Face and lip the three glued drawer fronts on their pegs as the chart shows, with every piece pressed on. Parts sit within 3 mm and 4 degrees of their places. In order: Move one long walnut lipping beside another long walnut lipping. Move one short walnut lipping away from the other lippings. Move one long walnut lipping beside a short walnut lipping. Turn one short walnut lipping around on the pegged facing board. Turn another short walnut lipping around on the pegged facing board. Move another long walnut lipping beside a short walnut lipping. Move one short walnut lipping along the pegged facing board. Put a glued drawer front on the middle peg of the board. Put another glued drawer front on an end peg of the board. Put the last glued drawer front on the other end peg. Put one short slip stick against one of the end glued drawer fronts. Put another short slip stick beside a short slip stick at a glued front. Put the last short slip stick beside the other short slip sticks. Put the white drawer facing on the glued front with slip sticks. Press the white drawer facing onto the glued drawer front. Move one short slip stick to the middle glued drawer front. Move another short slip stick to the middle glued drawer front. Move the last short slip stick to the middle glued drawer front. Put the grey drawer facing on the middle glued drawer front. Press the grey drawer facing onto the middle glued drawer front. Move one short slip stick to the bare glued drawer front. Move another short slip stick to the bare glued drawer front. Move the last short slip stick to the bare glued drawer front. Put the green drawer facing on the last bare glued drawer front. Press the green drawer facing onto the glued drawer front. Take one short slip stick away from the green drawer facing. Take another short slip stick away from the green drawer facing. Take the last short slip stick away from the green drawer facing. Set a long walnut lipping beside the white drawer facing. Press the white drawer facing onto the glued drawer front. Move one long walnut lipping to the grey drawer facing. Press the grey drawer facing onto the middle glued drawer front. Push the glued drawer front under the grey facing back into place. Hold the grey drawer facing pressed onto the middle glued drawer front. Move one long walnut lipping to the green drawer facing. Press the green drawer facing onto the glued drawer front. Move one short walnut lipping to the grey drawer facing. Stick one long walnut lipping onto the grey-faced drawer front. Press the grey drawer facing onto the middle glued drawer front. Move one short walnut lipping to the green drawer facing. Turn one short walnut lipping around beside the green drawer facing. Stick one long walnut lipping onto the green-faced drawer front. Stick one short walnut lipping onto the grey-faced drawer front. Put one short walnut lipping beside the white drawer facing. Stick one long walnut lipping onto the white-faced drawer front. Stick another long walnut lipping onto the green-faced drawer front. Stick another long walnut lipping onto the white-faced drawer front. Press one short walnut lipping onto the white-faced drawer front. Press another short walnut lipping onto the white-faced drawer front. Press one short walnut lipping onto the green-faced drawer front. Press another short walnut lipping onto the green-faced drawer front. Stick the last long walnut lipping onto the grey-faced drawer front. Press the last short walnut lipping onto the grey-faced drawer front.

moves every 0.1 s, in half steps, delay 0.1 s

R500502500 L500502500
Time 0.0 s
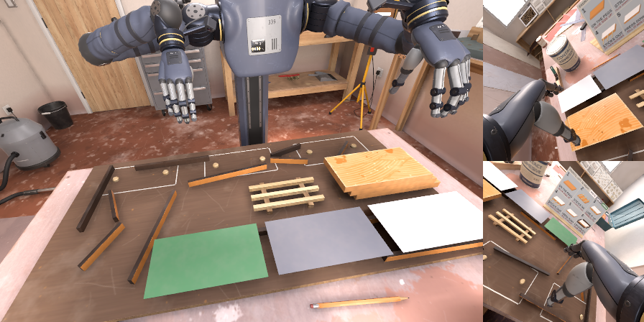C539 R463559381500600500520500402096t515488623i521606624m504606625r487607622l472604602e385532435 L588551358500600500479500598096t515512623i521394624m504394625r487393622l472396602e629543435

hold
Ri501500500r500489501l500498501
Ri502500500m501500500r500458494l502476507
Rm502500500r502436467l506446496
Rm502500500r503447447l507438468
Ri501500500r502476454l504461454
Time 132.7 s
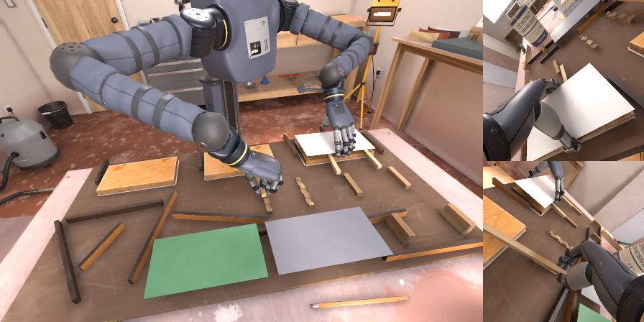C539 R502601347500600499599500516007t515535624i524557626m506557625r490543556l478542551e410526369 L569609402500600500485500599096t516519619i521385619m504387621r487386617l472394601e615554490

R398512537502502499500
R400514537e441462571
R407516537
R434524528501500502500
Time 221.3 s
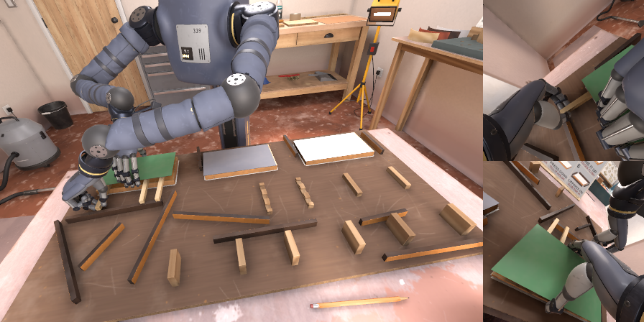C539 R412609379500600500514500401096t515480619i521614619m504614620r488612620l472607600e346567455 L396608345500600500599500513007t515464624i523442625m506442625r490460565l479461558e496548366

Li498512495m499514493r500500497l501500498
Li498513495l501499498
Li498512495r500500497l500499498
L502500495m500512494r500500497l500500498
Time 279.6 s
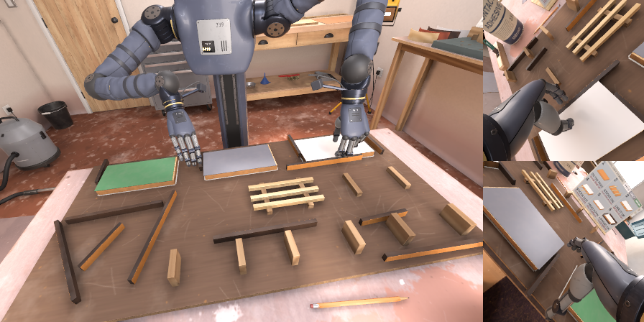C539 R452603394496600497543499410096t514473614i521621614m504622616r488622611l472617592e367564444 L567602388499594533497467594039t515480625i523426626m506426625r490460566l479461559e587485442

L464518482517482503500e496528473
L480528490508490503500e497526479
L494534496503496501500
L498528501
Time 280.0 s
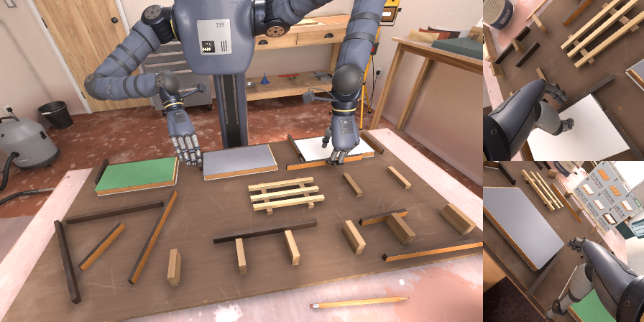C539 R452603394496600497543499410096t514473614i521621614m504622616r488622611l472617592e367564444 L560606385494590542487457589039t515480625i523426626m506426625r490460566l479461559e584491434

L499518503
L500510504
L500506504
L500504504
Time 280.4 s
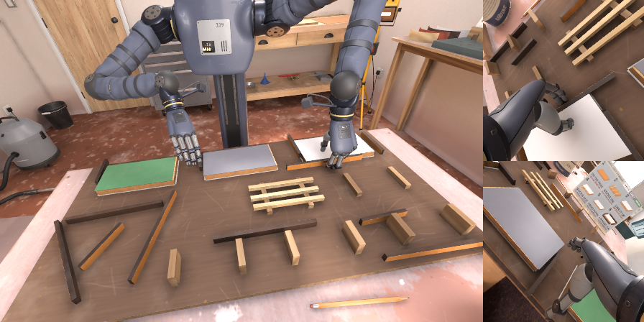C539 R452603394496600497543499410096t514473614i521621614m504622616r488622611l472617592e367564444 L560609386494590542487457589039t515480625i523426626m506426625r490460566l479461559e583493432

hold
L501502502
L500502504
hold
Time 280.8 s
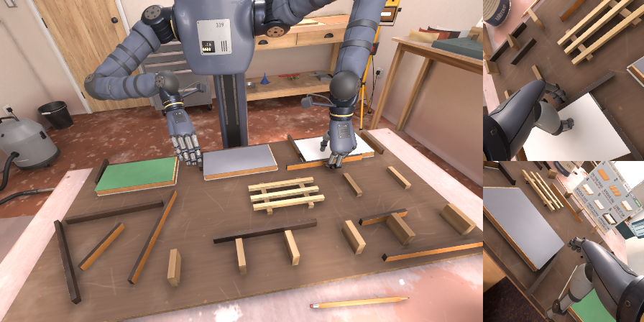C539 R452603394496600497543499410096t514473614i521621614m504622616r488622611l472617592e367564444 L560609386494590542487457589039t515480625i523426626m506426625r490460566l479461559e583493432

L499502503e512502510
L500502504e518506514
Le517506512
hold
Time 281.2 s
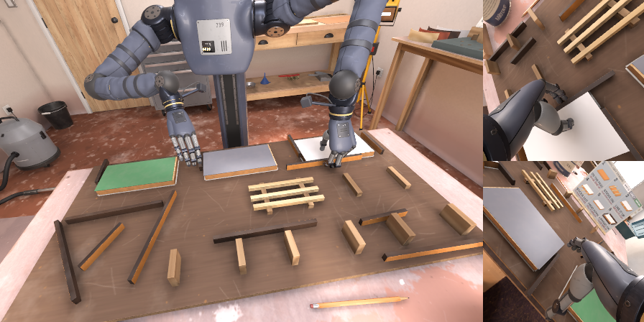C539 R452603394496600497543499410096t514473614i521621614m504622616r488622611l472617592e367564444 L560609387494590542487457590039t515480625i523426626m506426625r490460566l479461559e585494433

Li501501500
hold
L499502503
hold
hold
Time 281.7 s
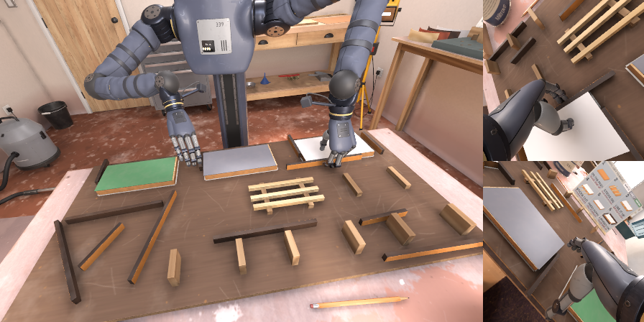C539 R452603394496600497543499410096t514473614i521621614m504622616r488622611l472617592e367564445 L560609387494590542487457589039t515480625i524426626m506426625r490460566l479461559e586494434

L501500493
L500494487m500501500
L500474491500502500500
L496458500500504500500
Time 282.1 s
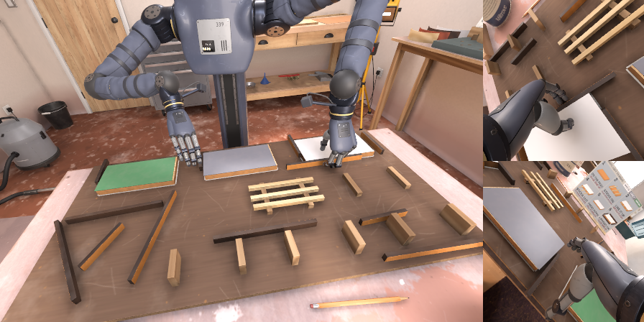C539 R452603394496600497543499410096t514473614i521621614m504622616r488622611l472617592e367564445 L560608386494590542487457589039t515480625i524426626m506426625r490460566l479461559e586494433

L477466518500514500500
L459484534500526500500
L449496541500534500500
L443500543500536500500
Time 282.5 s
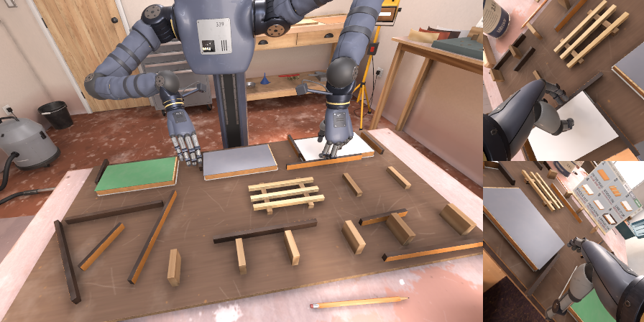C539 R452603394496600497544499410096t514473614i521621614m504622616r488622611l472617592e367564445 L556601390498590543497457590039t515480625i524427626m506426625r490460566l479461559e587490437

L442504546503538501500
L445506547503538501500e503504501
L449508542500534500500e504510498
L456514537500528500500
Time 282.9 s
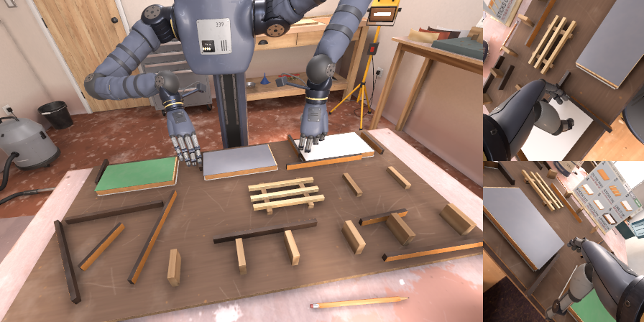C539 R452603394496600497543499410096t514473614i521621614m504622616r488622611l472617592e367564444 L544601399511590542522457587039t515480625i524427626m506426625r490460566l479461559e585489436

L468524525501520502500
L482532513501512502500
L495534507
L501530502
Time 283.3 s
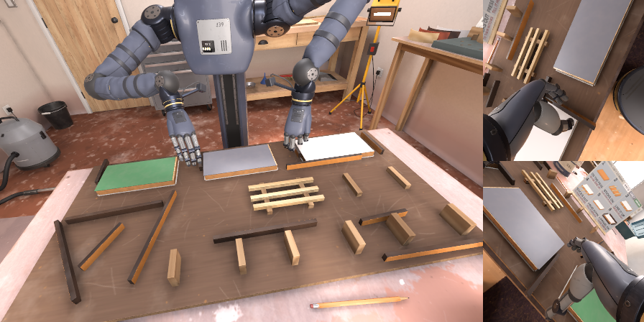C539 R452603394496600497543499410096t514473614i521621614m504622616r488622611l472617592e367564444 L537606405517590540536457582039t515480625i524427626m506426625r490460566l479461559e583491432

L504518500
L507508501
L507502501
hold
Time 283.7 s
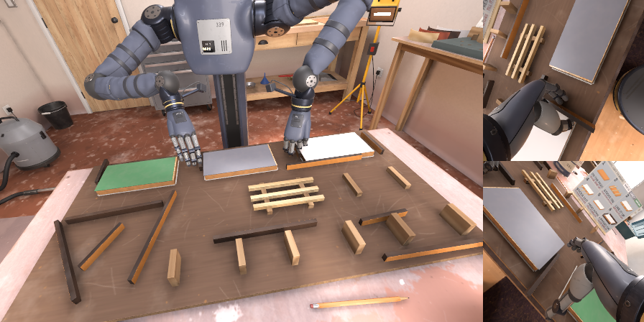C539 R452603394496600497544499410096t514473614i521621614m504622616r488622611l472617592e367564444 L538609405517590540537457582039t515480625i524427626m506426625r490460566l479461559e583494431

L503502501
L503504501
L504504500
L504502500
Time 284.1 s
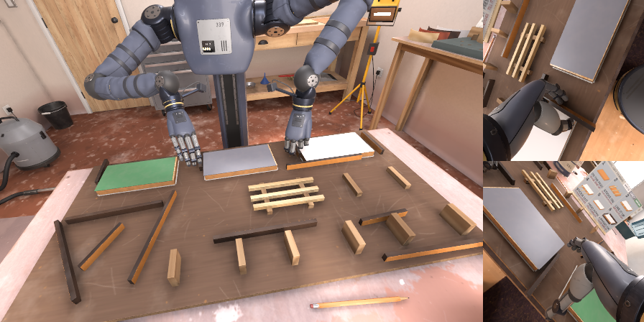C539 R452603394496600497543499410096t514473614i521621614m504622616r488622611l472617592e367564444 L538609405517590540537457582039t515480625i524427626m506426625r490460566l479461559e584494432

L504502500
L504504500
hold
hold
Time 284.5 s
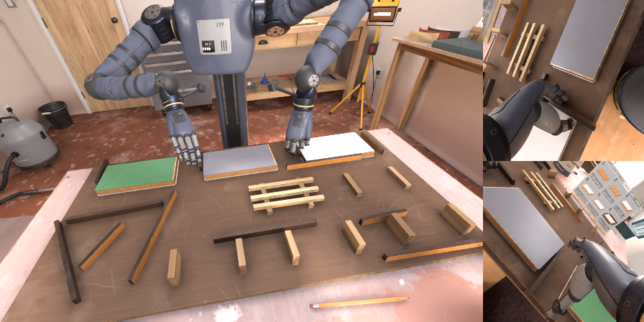C539 R452603394496600497543499410096t514473614i521621614m504622616r488622611l472617592e367564444 L539609405517590540537457582039t515480625i524427626m507426625r490460566l479461559e584494432

hold
L496500500
L488496499
L490478498
L499462498500498500500
